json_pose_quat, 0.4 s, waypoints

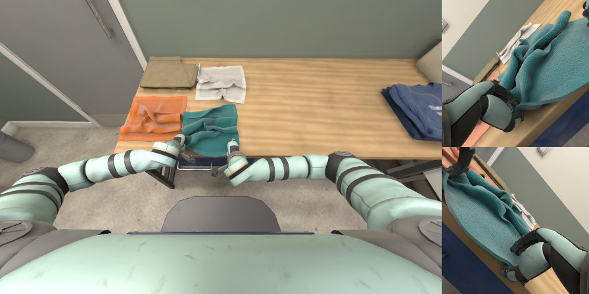R 382 -42 808, 25 0 -97, 97 0 25, 31, tips 13 19 104, 18 61 105, 3 64 105. L 400 158 812, 8 0 -100, -100 0 -8, 6, tips 15 -36 99, 17 -51 102, 4 -58 103. Base. Head 0 57. Camera 108 1 1383, 46 0 -89, 0 -100 0
{"right": {"position": [0.382, -0.042, 0.808], "rotation": [0.088, 0.703, 0.700, 0.088], "gripper": 0.031, "thumb": [0.013, 0.019, 0.104], "index": [0.018, 0.061, 0.105], "middle": [0.003, 0.064, 0.105]}, "left": {"position": [0.400, 0.158, 0.812], "rotation": [0.031, -0.707, 0.706, -0.028], "gripper": 0.006, "thumb": [0.015, -0.036, 0.099], "index": [0.017, -0.051, 0.102], "middle": [0.004, -0.058, 0.103]}, "base": [0.000, 0.000, 0.000], "head": [0.001, 1.000]}

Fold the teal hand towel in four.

{"right": {"position": [0.378, -0.042, 0.809], "gripper": 0.000, "thumb": [0.017, 0.056, 0.088], "index": [0.017, 0.036, 0.097], "middle": [0.004, 0.047, 0.101]}, "left": {"position": [0.395, 0.158, 0.812], "rotation": [0.031, -0.707, 0.706, -0.027], "gripper": 0.000, "thumb": [0.015, -0.040, 0.099], "index": [0.017, -0.043, 0.101], "middle": [0.003, -0.049, 0.102]}, "head": [-0.002, 0.999]}
